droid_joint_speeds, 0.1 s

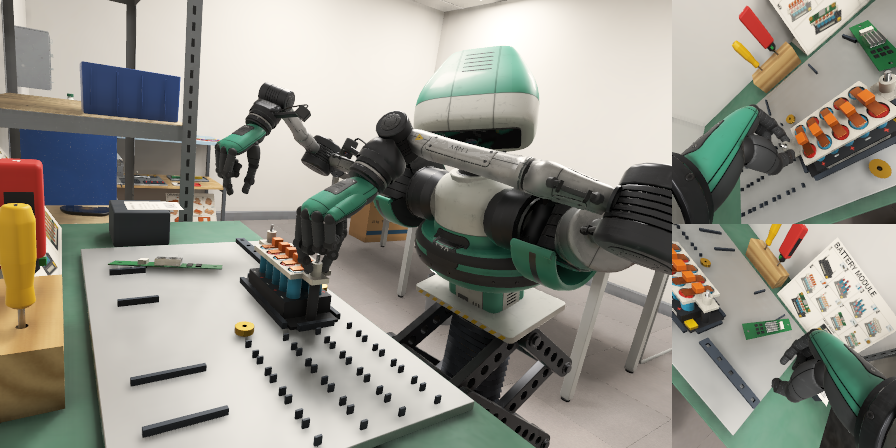R joints 124 77 -78 116 93 -80 21, 510 -270 147, -1 -1 -100, 94 35 -1, 14, tips 15 27 124, 16 67 125, 6 44 74, -10 40 66, -21 39 60. L joints 128 45 -89 121 74 -88 76, 510 82 105, 2 3 -100, -100 0 -2, 3, tips 16 -34 124, 16 -60 125, 7 -45 62, -10 -43 56, -22 -42 51. Torso joints 122. Base. Camera 821 587 313, -54 -81 -24, -84 52 13

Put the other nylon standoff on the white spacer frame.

[-0.28, -0.20, -0.02, -0.35, 0.26, 0.49, -0.82, 0.73, 0.000, -0.030, 0.000, 0.000, 0.030, 0.000, 0.000, 0.000, 0.000, 0.000, 0.000, 0.000, 0.000, 0.000, 0.000, 0.00, 0.00, 0.00, 0.01, 0.00, 0.00, 0.00, 0.99, -0.010, 0.050, 0.010, 0.000, -0.030, 0.010, 0.000, 0.000, 0.000, 0.000, 0.000, 0.000, 0.000, 0.000, 0.000, 0.000, 0.000, 0.000, 0.00]
